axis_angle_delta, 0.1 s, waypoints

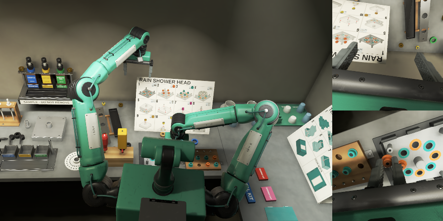R 376 -55 96, 0 -1 -100, 0 100 -1, 16. L 643 163 351, 0 0 -100, 0 100 0, 110. Base. Camera -611 52 1306, 73 -3 -69, 5 -99 9

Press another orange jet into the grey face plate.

right position: -0.3 4.9 -0.9; rotation: 1.00 0.05 0.00 0.5; gripper: 0.0
left position: 0.0 -0.1 0.0; rotation: -0.35 -0.93 -0.05 0.1
base: 0.0 0.0 0.0
